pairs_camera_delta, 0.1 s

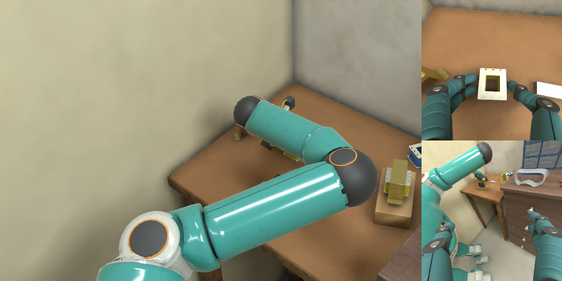R 197 375 649, 7 -27 96, 99 13 -4, 126, tips 0 -75 146, 12 74 147, -12 74 147. L 198 13 1345, 50 29 82, 71 40 -58, 53, tips 0 36 145, 12 -34 146, -12 -35 146. Base. Camera 945, -10 -74 -66

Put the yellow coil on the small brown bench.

R: position x=+0 y=+0 z=+0 | L: position x=-1 y=-4 z=-3 rotation rx=-0.1 ry=+0.0 rz=+0.0 grip=+3 thumb thumb_x=+0 thumb_y=+0 thumb_z=+1 index index_x=+0 index_y=+0 index_z=+0 middle middle_x=+0 middle_y=-6 middle_z=+1 | base forward=+0 left=+0 turn_left=+0.0
